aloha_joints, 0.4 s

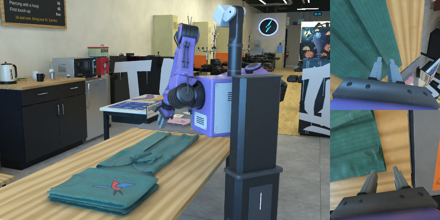R joints 105 22 66 89 80 86 -5, 520 -61 887, 0 0 -100, 66 -75 0, 44. L joints 162 -16 13 133 66 5 -131, 465 174 916, 50 7 -86, 85 13 50, 21. Torso joints 711. Base. Camera -1291 916 1346, 90 -39 -18, -40 -92 0
[2.824, -0.271, 0.232, 2.323, 1.151, 0.084, -2.278, 0.22, 1.837, 0.384, 1.149, 1.549, 1.402, 1.505, -0.092, 0.47, 0.711, 0.000, 0.000, 0.000]

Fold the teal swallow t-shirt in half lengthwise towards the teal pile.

[2.826, -0.266, 0.225, 2.330, 1.149, 0.089, -2.274, 0.22, 1.820, 0.294, 1.165, 1.474, 1.414, 1.517, -0.131, 0.47, 0.711, 0.000, 0.000, -0.035]
